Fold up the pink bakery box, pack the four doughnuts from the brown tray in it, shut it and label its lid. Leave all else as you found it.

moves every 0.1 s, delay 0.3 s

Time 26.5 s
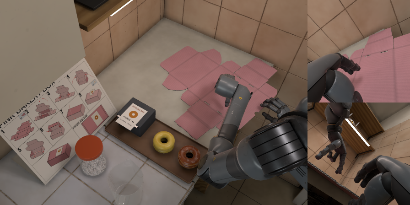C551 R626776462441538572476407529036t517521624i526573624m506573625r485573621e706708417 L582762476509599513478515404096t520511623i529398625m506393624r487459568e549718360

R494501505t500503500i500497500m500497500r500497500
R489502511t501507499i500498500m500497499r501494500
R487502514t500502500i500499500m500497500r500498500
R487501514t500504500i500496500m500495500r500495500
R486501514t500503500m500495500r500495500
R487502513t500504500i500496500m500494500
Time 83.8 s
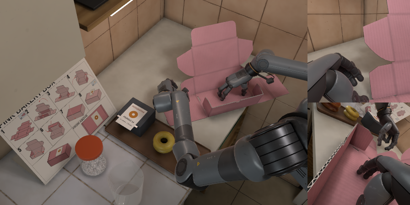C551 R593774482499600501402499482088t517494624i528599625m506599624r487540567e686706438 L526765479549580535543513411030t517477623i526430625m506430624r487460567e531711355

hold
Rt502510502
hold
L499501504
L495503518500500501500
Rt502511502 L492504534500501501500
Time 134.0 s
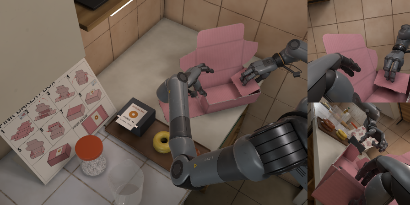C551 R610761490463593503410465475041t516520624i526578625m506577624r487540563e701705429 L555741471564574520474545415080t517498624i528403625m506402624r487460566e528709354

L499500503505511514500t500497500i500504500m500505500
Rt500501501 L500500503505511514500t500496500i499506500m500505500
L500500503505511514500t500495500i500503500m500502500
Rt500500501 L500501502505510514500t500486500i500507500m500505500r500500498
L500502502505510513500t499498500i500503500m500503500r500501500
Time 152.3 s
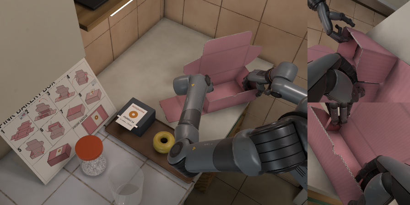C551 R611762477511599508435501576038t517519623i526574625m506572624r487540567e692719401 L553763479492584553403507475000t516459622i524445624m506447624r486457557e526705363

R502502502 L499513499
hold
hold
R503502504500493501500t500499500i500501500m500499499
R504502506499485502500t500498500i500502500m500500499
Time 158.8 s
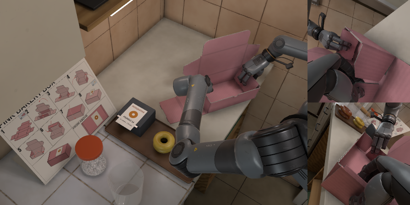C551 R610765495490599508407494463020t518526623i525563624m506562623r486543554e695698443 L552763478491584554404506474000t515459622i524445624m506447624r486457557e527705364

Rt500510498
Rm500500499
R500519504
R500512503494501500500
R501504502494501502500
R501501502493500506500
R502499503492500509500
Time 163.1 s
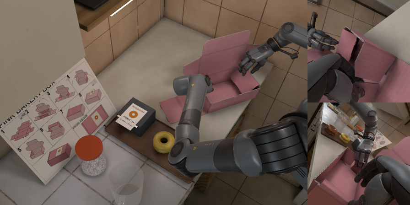C551 R608749496473596497410474465040t517518623i526574624m506575624r487540566e697696443 L553763478492584553404507475000t516459622i524445624m506447623r486457557e526705364

R495506501
R496507500t500501500
R496509500499500500500
R494511500t500503500
R494512500 L499513499
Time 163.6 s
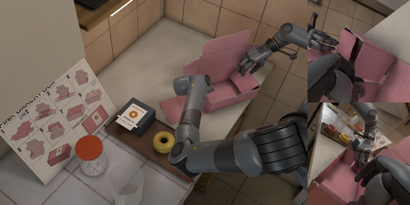C551 R607750496473596498410474465041t517517623i526575624m506575624r487540566e696697443 L553763478492584553404507474000t516459622i524445624m506447623r486457557e526705364

R494513499t500503501
Rt500504501
R495512500498499501500 L498512499
R495513500t500506501
hold
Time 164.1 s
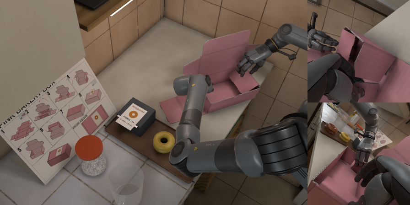C551 R606750496474597498410475465042t517516623i526575624m506575624r487540566e695697443 L553763478491584553404506474000t516459622i524445624m506447623r486457557e526705364

hold
Rt500506500 L499513499
Rt500506500
hold
Rt500506500
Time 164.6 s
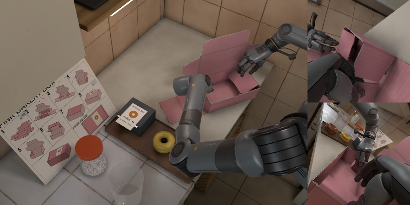C551 R606750496475597498410476465041t517517624i526575624m506575624r487540566e695697443 L552763478491584553404506475000t516459622i524445624m506447623r486457557e526705364

hold
Rt500507500
R495513500
L499512499
Rt500507500
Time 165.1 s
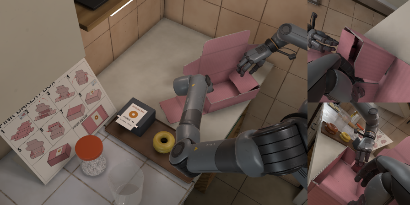C551 R606750496475597498410476465041t517517624i526575624m506575624r487540566e695697443 L552763478491584553404506474000t516459622i524445624m506447623r486457557e526705364

R495513499
R494515498
R492516498 L499513499
R491518497
R491519497
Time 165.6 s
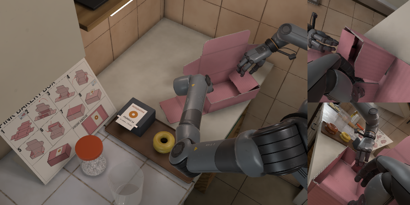C551 R606750496475597498410476465040t517518624i526575624m506575624r487540566e695697443 L552763478491584553404506474000t516459622i524445624m506447624r486457557e526705364

R491519497t500508499
R490519497
Rt502510499
Rt502512500
hold
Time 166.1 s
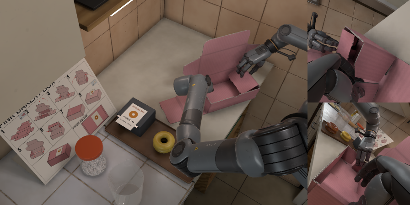C551 R606751495475597499409477465043t515515623i526575624m506575624r487540566e695697443 L553763478491584553404506474000t516459622i524445624m506447623r486457557e527705364

Rt503513500
Rt503514500 L498513499
Rt503515500
Rt503516500
Rt504516500
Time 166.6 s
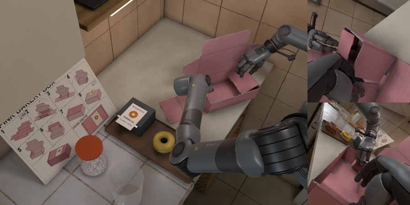C551 R606751495476597499409477465043t515515623i526575624m506575624r487540566e695697443 L553763478491584554404506474000t516459622i524445624m506447623r486457557e527705364

R492515498497499502500t504516500e497503499
R495509499t504517499 L498514499
R497503500498499501500 L498515499
R499498501499500501500
R500495502 L498515499
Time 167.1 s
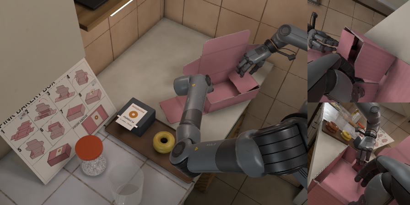C551 R606751496476597499409477465042t516516624i526575624m506575624r487540566e695697444 L553763478491584553404506474000t516459622i524445624m506447623r486457557e526705364

R499496502
Rt501506498 L499515499
R500503503t498492500
R501503503t497488501
Rt497488501 L499515499
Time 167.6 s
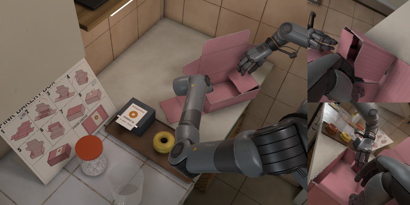C551 R606749496476597499410477464027t520531623i526575624m506575624r487540566e697695444 L552763478492584553404507474000t516459622i524445624m506447624r486457557e526705364

Re498505496
Re493514490
R499502503t500499500e488520487
R498502503500500499500e485521486 L498515498
R499502503e488515490
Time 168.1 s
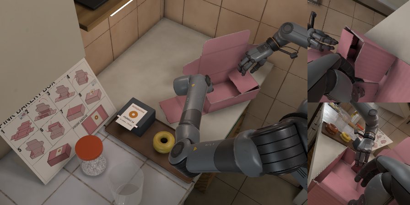C551 R607749496475597498410476464039t517519623i526575624m506575624r487540566e697696443 L553763478492584553404507474000t516459622i524445624m506447623r486457557e527705364

hold
hold
R499502502500502500500m500501500 L499515499
R502502497497507498500
R505502492494513496500t500499500i500501500
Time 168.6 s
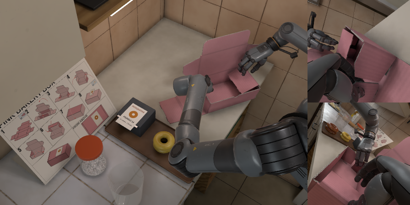C551 R607749496476597498409477464040t517519623i526575624m506575624r487540566e691704438 L553763478492584554404507475000t516459622i524445624m506447623r486457557e526705364

R506502490493515495500
R507502490493516495500m500501500
R507502490493516495500
R506503489493516495500t500498500i500501500m500502500
R506504487495516499500
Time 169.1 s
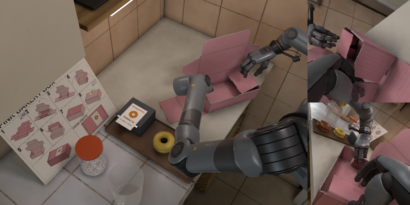C551 R610749491481598495403480484041t517518623i526576624m506576624r487540566e696705433 L553763478492584554404507475000t516459622i524445624m506447623r486457557e526705364

R506505484497517503500t500498500i500502500m500502500
R507506483498518504500
R507507484498517505500i500501500m500500501
R504513489499512507500m500499500
R501519496501506507500t500501500m500501500
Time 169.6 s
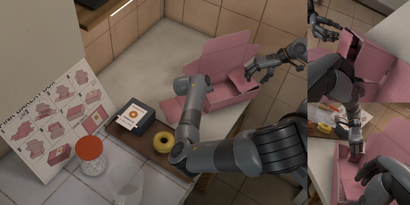C551 R613750483480598492403481516045t517516623i526577624m506578624r487540566e704708421 L553763478492584553404507475000t516459622i524445624m506447623r486457557e526705364

R498516504501502505500m500499500
R496509509500500503500
R495504511
R496504510499498501500
R497503507
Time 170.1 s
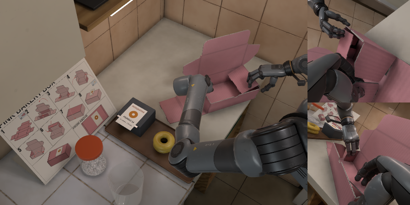C551 R614756479468595496409471530045t517516623i526578624m506578625r487540566e707711406 L553763478492584554404507475000t516459622i524445624m506447623r486457557e527705364

R498502505500500500500
hold
Rt500501500
Rm500499500
Rt500501500i500501500m500500499
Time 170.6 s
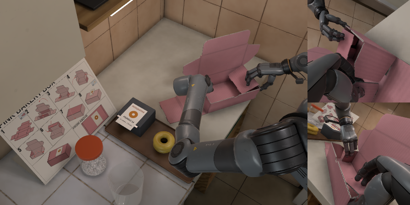C551 R613757481467594495409470529046t517515623i526578624m506578625r487540566e705711409 L553763478492584554404507475000t516459622i524445624m506447623r486457557e527705364

R500502500500501500500t500499500i500502500m500501499
R501502496501503500500m500502500
R500501494501507500500
R498501494500510501500t500501500i500499500
R496501497501508502500t500503500m500499500
R495502502501502502500t501508499i500497500m500496499r500500499
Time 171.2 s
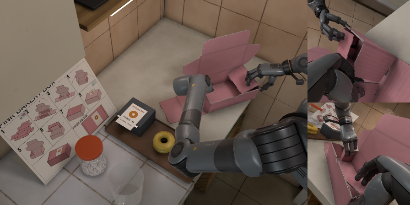C551 R614757480467594497410469530048t517515624i526579624m506579624r487540566e706711407 L553763478492584553404507475000t516459622i524445624m506447623r486457557e527705364

R496503507501497501500t500502500m500497500r500500501
R496503509501495500500t500505500i500498500m500498500r500501500
R497502508501496500500t501513498i500495499m500495499r500500498
Rt501519496i499492499m500493498r500500497
Rt501515497i500494499m500495498r500500497
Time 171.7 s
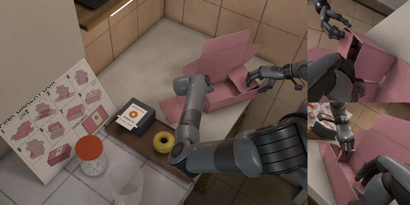C551 R613757479464593501413466537043t517518623i526577624m506577624r487540566e706712402 L553763478492584554404507475000t516459622i524445624m506447623r486457557e527705364

R498502503t498492501i500503501m500502501r500500502
Rt497486502
Rt497484502m500504502
Rt499494500
Rt501500500
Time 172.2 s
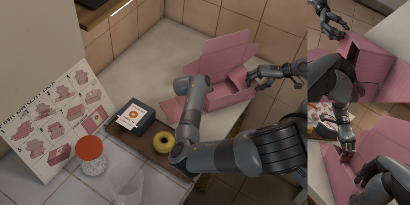C551 R612757480464593501412466533025t519529622i526570623m506573623r487541564e705712404 L552763478492584554404507474000t516459622i524445624m506447623r486457557e527705364

Rt501503500m500499500
R498502503
hold
hold
R500502503500498500500
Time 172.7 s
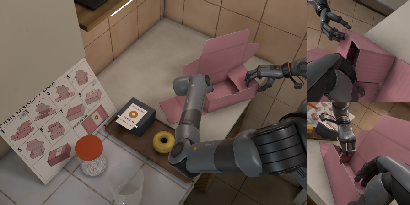C551 R612757480464593501412466533043t517517624i526575625m506576625r487540567e705712404 L552763478492584554404507474000t516459622i524445624m506447623r486457557e526705364

R505503506501493501500
R510504509502487502500t500502500i500499500
R508505512501484499500t500505499i500498499m500497499
R502506514501483495500t500507499i500497500m500495499r500500498
R498507513502483492500
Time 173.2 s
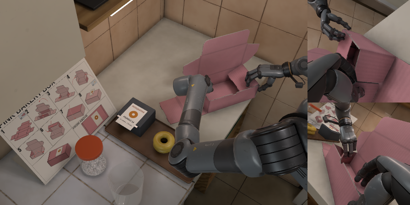C551 R613758481463593500410464526042t517517624i526575625m506577625r487540567e706711406 L552763478492584554404507475000t516459622i524445624m506447623r486457557e527705364

R496508511502483491500r500500498
R496508508502483491500i500499500r500500498
R497506506502487493500
R498504504501493496500
R499503503t500503500i500497500m500495500
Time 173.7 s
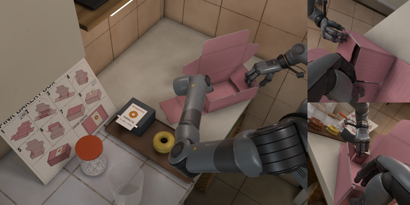C551 R615759485472596494404472499033t517524623i526572625m506575624r487540565e703707422 L552763478492584554404507474000t516459622i524445624m506447623r486457557e527705364

hold
R499502502t500503500 L499502502500500500500
Rt500503500i500497500m500495499
Rm500495499
R500500501t500505499i500497499m500496499
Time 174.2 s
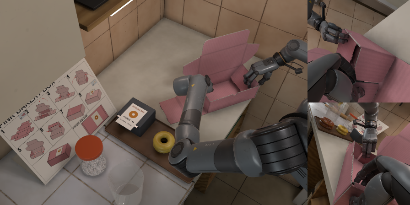C551 R614761487479598493403478487028t517527623i526570625m506572625r487540563e701706428 L552763478492584554404507474000t516459622i524445624m506447624r486457557e527705364

Rt500507499i500497499m500495499
Rt500507498i500497499r500500499
R499500501500499500500m500495499r500501498 L500507500498500500500
R500500500501498499500i500498500m500495499r500500497 L500513498497500500500
R499502501503494498500t501509498i500497500m500494499r500500497 L500515497
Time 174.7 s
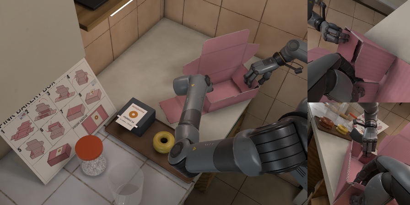C551 R614761487479598493403479487022t517529623i525566624m506569624r487540563e701706428 L552763479492584554404507474000t516459622i524445624m506447624r486457557e526705363

R498504503505488497500t501510498i500496499m500494498r500500497 L499515497497500500500
R497506504507486496500t502511497i500495499m500493498
R497507504509486497500t501512497i500495499m500494498r500501498
R497507503508490497500t500512497i500494499r500501499
R498506503504496496500t498512497m500495499
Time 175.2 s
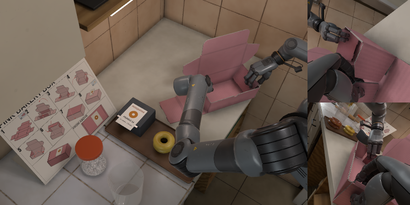C551 R615761487483599496405483474016t518532622i525563624m506566624r487541559e700705430 L552763479491584554404506474000t516459622i524445624m506447624r486457557e527705364

R498506503502499495500t498513496i499492498
R498507503502500495500t498514495i499491497m500494498r500500501
Rt498515495i499490497m500493498
Rt498516495
Rt498517494i499490497
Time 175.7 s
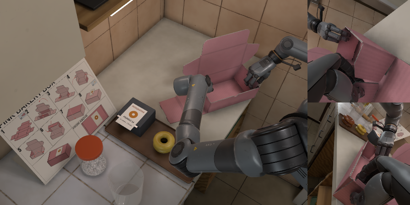C551 R615761488490599504408493462012t520534622i525563624m506563624r487542558e698703434 L552763479491584554404506474000t515459622i524445624m506447624r486457557e527705364

Rt498518493m500493497
Rt498519493i499489497
R498506504
Rt499521492i499488496m500492497r500500499
hold
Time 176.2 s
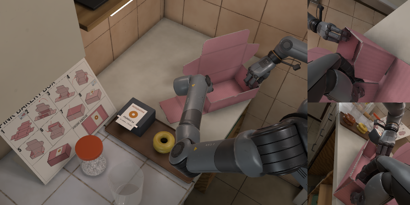C551 R615762487492600505408494462011t519534622i525562623m506562623r487542559e699703434 L552763479491584554404506474000t515459622i524445624m506447624r486457557e527705364

Rt499522491i499487496m500491497
Rt499523490m500491496r500501499
Rt499522491i499488496
R498503502498502498500t499510497i500495498m500496498
R499499501496505495500t500499500i500500499m500499500r500499501
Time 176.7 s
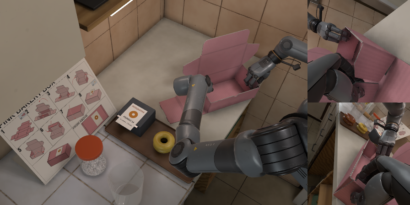C551 R615762488492600505408494462010t519535622i525562624m506561624r487542558e698703434 L552763479491584554404506474000t515459622i524445624m506447624r486457557e527705364

R499498500497509495500i500501500m500501500
R500498498500514497500i500499500m500499500
R501499497501517498500t501502499i500500501m500499499
R501500497502517498500t501501500i500501500m500499499
R501500498502517498500t501497500i500505500m500502499 L500515498
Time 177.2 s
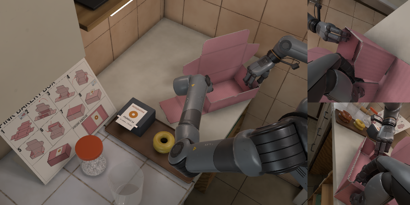C551 R615761487497600502404498471015t518531622i525563624m506564624r487542558e699703434 L552763479491584553404507474000t516459622i524445624m506447624r486457557e527705364

R500500498502518498500t501499499i500501499m500498498
R500501498502518498500t500494500i500505500m500502498r500500502 L499515497
R500501498502518498500t499496501i500502501m500500499r500499504
R500501499502518498500t498490501i501507501m500504499r500499505
R500501498502518497500t499495501i500503500m500501499r500499505
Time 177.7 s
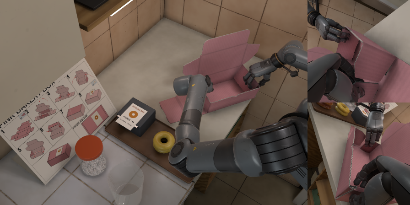C551 R615760485502600506400502503021t519529622i525566624m506569625r487542558e704705426 L552763479491584554404507474000t516459622i524445624m506447624r486457557e527705364

R500501498503517497500t499493500i501506500m500504499r500499504
R500501498503517497500t499498500i500503500m500500499r500500503
R499501498502517496500t499496500i500505500m500501499r500500502
R498501498502517496500m500499500
R497501499502517496500
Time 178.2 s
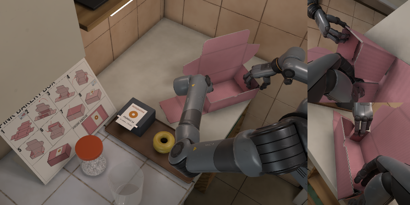C551 R615760483508599509405504531037t517521623i526572624m506577624r487540565e703710416 L552763479491584554404507474000t515459622i524445624m506447624r486457557e527705364

R497501499502517496500t500501500i500500501m500501500
R498502501501510497500t501505500i500498500m500498500
R499502504499500498500t501508500i500497500m500496500r500500498
R499502506498495498500t501508499i500497499m500495499r500500497
R499502506498494499500t500508499i500496500m500494500
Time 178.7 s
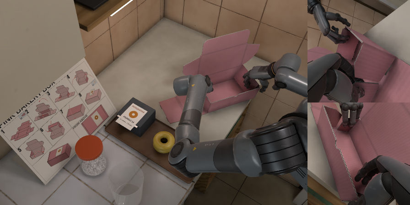C551 R614760480517598509421508561045t517518623i526576625m506583624r487540566e696716408 L552763479491584554404507474000t515459622i524445624m506447624r486457557e527705364

R499503506500496496500t500509498m500494499r500500498
R500504506503499492500t500510498i500496499m500493499r500501498
R501504504503500493500t500511498i500496499m500492499
Rt501512498
R501503504t501513498i500498500m500491499r500500499
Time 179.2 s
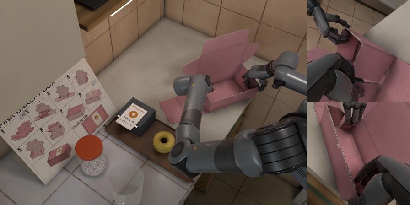C551 R614760482522597510418512556036t517523623i526571624m506580624r487540563e695716411 L552763479491584554404506474000t515459622i524445624m506447624r486457557e527705364

Rt501514497i500498500m500490498
Rt501515497i500497500m500488498r500500499
Rt502516496i500496500m500487498r500500499
Rt502516496r500500499
R499502504498499501500t502513497i500499500m500489498 L500516498
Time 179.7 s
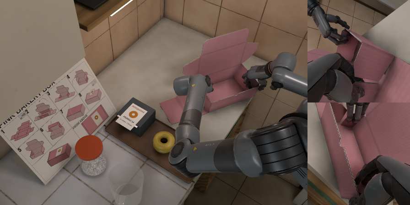C551 R614760482525596513418514556032t517525623i525567623m506581625r487541561e695716412 L552763479491584554404507474000t515459622i524445624m506447624r486457557e527705364

R498501504496497503500t500499500i500504500m500495499r500499503 L500519498
R497500505495496504500t499487502i501510501m500501501r500499505
R497499505495495505500t499490502i501506501m500498501r500500506 L499519498
R496499505496496504500t499487501i501507501m500503501r500500504
R495500504497499501500t500496500i500501500m500500501
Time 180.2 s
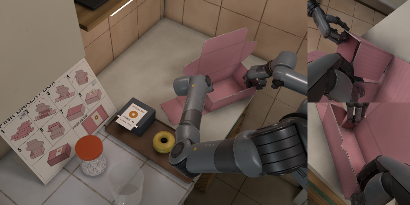C551 R614760482522597510417514553021t517532622i525566623m506572624r487540562e695716413 L553763479491584554404507474000t515459622i524445624m506447623r486457557e527705364

R494501504497500500500t500498500i500502500m500502500
R493502504498500499500
R495502504
Rm500499500
Rm500499500
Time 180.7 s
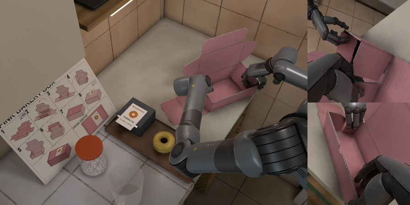C551 R612759483518598505414513549037t516520623i526573624m506574625r487540567e695715416 L553763479491584554404507474000t515459622i524445624m506447623r486457557e527705364

Rt501501500
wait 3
Rt500502500
R499502504
hold
hold
R501501505497500506500t500501500m500501500 L499517498
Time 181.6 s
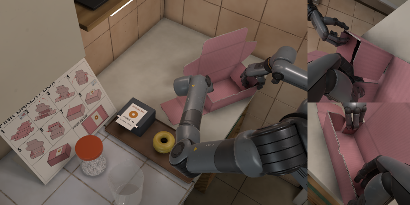C551 R612759483519598505414514549037t517520624i526574624m506574625r487540567e694715416 L553763479491584554404507474000t515459622i524445624m506447623r486457557e527705364

R503500506495500513500t500499500i500501500m500502500 L499516498
R504499506495499516500 L499515498
R504499505495499516500i500501500
R504500505494500515500t499499500
R504502505493501514500
